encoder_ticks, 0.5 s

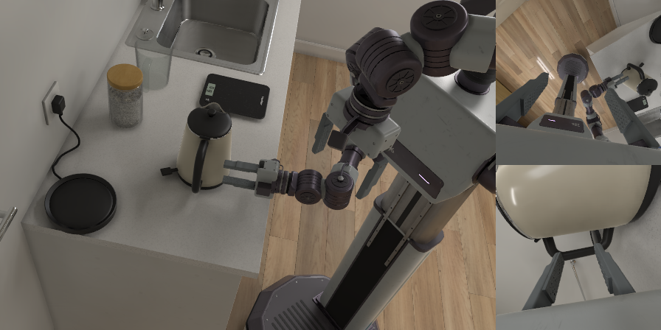R joints -28 7 -30 116 75 4 90, 327 -342 116, 70 -71 -7, -5 5 -100, 54. L joints 161 4 -123 105 -40 62 -162, 378 -3 522, 0 0 -100, 0 -100 0, 104. Torso joints 918. Camera 926 300 1163, -48 -45 -75, -80 59 16
1725,2131,1712,3363,2903,2096,3077,54,3880,2091,645,3240,1591,2750,208,104,918

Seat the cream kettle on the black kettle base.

1744,2120,1815,3340,2802,2056,3091,54,3880,2090,645,3240,1592,2750,208,104,918
